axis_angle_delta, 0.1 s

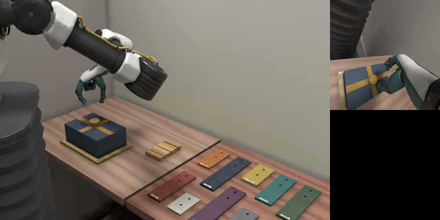R 338 -303 188, 2 0 -100, 14 99 0, 46, tips 15 16 125, 24 77 125, 7 78 126, -10 41 64, -22 39 58. Base. Camera -1008 -323 758, 89 -16 -42, -18 -98 0

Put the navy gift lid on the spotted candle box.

position: 0.0 0.1 1.1; rotation: 0.95 0.29 0.07 0.2; gripper: 4.6; thumb: 0.0 0.0 0.0; index: 0.0 0.0 0.0; middle: 0.0 0.0 0.0; ring: 0.0 0.0 0.2; little: 0.0 0.0 0.0
base: 0.0 0.0 0.0
